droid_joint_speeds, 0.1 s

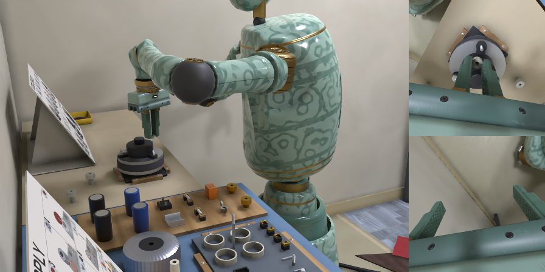R joints 57 22 123 126 83 131 -22, 34 -523 752, -2 -1 -100, 0 100 -1, 110. L joints 110 55 -91 124 134 -112 63, 430 220 947, 0 0 -100, 69 73 0, 16. Torso joints 236. Base. Camera 267 1376 1328, 1 -95 -32, -100 0 -3

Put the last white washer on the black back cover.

[0.00, 0.00, 0.00, -0.01, 0.00, 0.00, 0.00, 0.00, -0.01, 0.08, -0.03, 0.07, -0.09, 0.05, 0.14, 1.00, 0.000, 0.000, 0.000, 0.00]
